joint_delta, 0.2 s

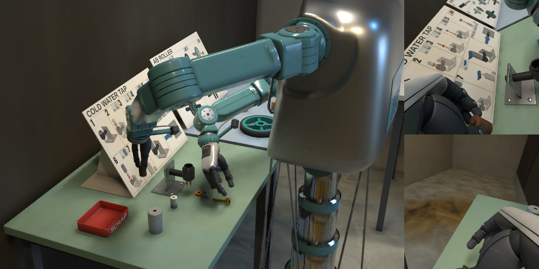R joints 37 -6 -70 58 81 -65 -35, 240 143 59, -55 -1 -84, -1 100 0, 22, tips 15 21 124, 15 71 125, 6 44 74. L joints 90 60 -124 102 81 -18 -1, 445 267 150, 0 0 -100, -71 70 0, 13, tips 15 -32 124, 22 -60 125, 4 -60 125. Torso joints 478. Base. Camera -300 1354 886, 41 -80 -44, -89 -45 -1

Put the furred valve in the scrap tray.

R505499483485516516488499t500501500i500501500m500500500 L429505574384754477200487t502488497i499509497m500503499 T501 B500500500
